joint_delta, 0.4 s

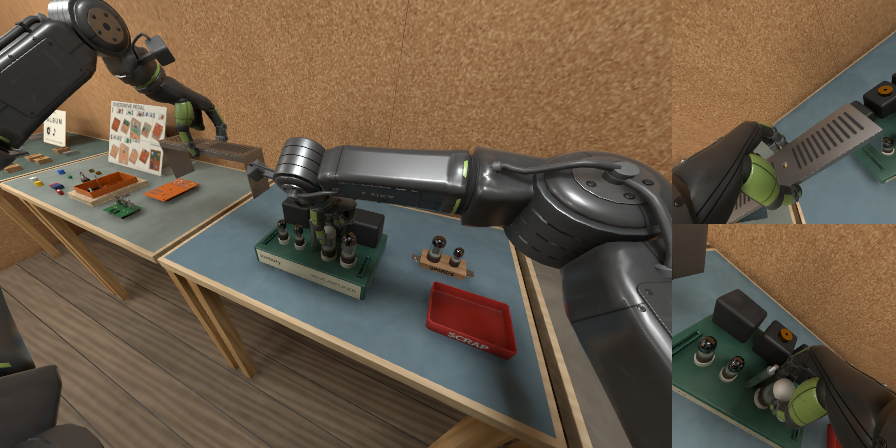R joints 111 -8 -94 78 -105 92 -85, 481 134 126, -1 -1 -100, 98 -17 -1, 23, tips 16 26 124, 24 64 125, 6 65 125, -10 40 62, -21 39 55. L joints 129 60 -99 69 100 -83 0, 534 429 283, 0 0 -100, -98 18 0, 51, tips 15 -13 125, 24 -79 125, 6 -80 125, -10 -43 55, -22 -42 51. Torso joints 322. Camera 108 25 445, 78 19 -60, 24 -97 0

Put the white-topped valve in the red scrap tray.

R535498527469523520464485t504541481i496478491m499478489r500501496l500501497 L500499500499500500500485t501487499i500508499m500506499r500501500l500500500
